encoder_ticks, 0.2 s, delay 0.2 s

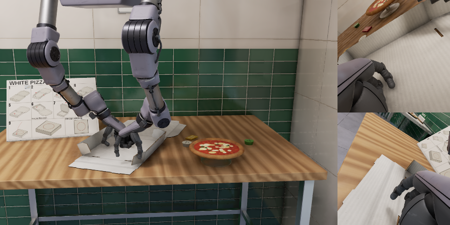R joints -49 2 84 -124 48 50, -20 -97 46, 0 0 -100, 3 100 0, 50, tips 15 2 124, 24 90 125, 5 44 74, -11 40 66, -27 37 59. L joints -29 -5 74 -140 43 77, 137 46 6, -4 8 -100, -32 94 9, 34, tips 16 -13 112, 24 -80 112, 5 -44 74, -11 -40 67, -27 -37 60. Torso joints 708. Base. Camera -1080 -637 506, 91 33 -24, 34 -94 0
1488,2071,3003,635,2599,2618,50,15,2,124,24,90,125,5,44,74,-11,40,66,-27,37,59,1713,1987,2893,450,2540,2927,34,16,-13,112,24,-80,112,5,-44,74,-11,-40,67,-27,-37,60,708,0,0,2048

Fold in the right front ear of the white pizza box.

1529,2033,3049,541,2653,2709,48,15,4,124,24,89,126,5,44,75,-11,40,66,-27,37,60,1720,1990,2869,419,2517,2936,35,16,-13,112,24,-82,118,5,-44,74,-11,-40,66,-27,-38,60,707,0,0,2048
